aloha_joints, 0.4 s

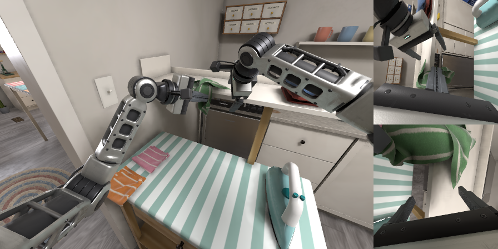R joints 94 14 -73 67 58 -78 -46, 658 -47 1198, 66 9 -75, 74 10 67, 108. L joints 48 16 -19 103 52 -69 83, 582 53 1209, 66 -68 -30, -21 21 -95, 2. Torso joints 484. Base. Head 12 32. Camera 128 18 1379, 83 17 -52, 20 -98 0
[0.843, 0.280, -0.337, 1.797, 0.904, -1.197, 1.456, 0.02, 1.642, 0.241, -1.267, 1.175, 1.004, -1.362, -0.808, 0.98, 0.484, 0.000, 0.000, 0.000, 0.202, 0.551]

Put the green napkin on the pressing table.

[0.843, 0.280, -0.336, 1.797, 0.904, -1.196, 1.456, 0.03, 1.646, 0.200, -1.269, 1.099, 0.999, -1.341, -0.830, 0.98, 0.484, 0.000, 0.000, 0.001, 0.202, 0.553]
